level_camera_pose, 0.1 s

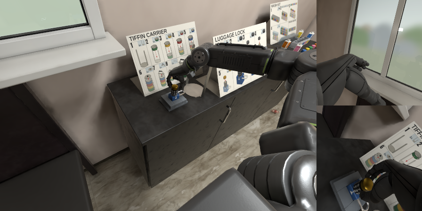R 79 422 527, 3 100 -1, -83 3 56, 32, tips 12 17 104, 20 61 106, 5 62 105, -9 33 55, -18 33 50. L -457 -3 -26, -9 46 88, 94 34 -9, 81, tips 13 10 103, 18 -89 104, 3 -89 105, -11 -90 102, -24 -88 86. Base. Head -32 46. Camera 525, 0 72 69, 100 0 0
R520605382503600499417503556032t500500500i500500500m500500500r500500500l500500500 L386499243491546588594534491081t500500500i500500500m500500500r500500500l500500500 B500500500 E500500

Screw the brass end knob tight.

R519605382500600500403500523022t500505500i500494500m500495500 L386499244
